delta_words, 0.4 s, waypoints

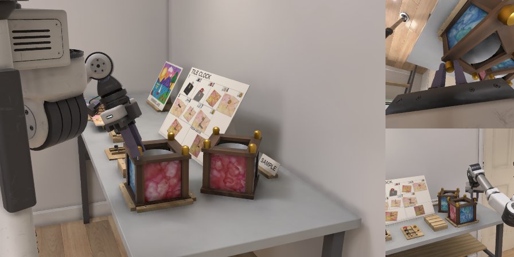R -132 346 953, 40 91 -9, 26 -2 97, 20. Base. Camera 504, 0 29 96, 100 -1 0

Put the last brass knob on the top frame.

R down 8 tipnear 1 ccw 3 tipleft 1 close 20
